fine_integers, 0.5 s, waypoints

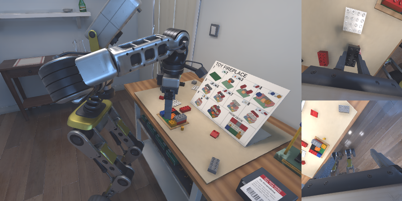R 403 -232 284, 0 0 -100, 0 -100 0, 110. L 316 269 80, 0 0 -100, -70 -72 0, 31. Base. Camera 442 -704 588, -19 83 -52, 97 23 1
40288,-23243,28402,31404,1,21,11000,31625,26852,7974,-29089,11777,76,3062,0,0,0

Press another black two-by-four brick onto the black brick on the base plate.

40295,-23260,28346,31418,-1,10,11000,39668,11795,8872,-28706,12875,58,1736,-4,-4,-1
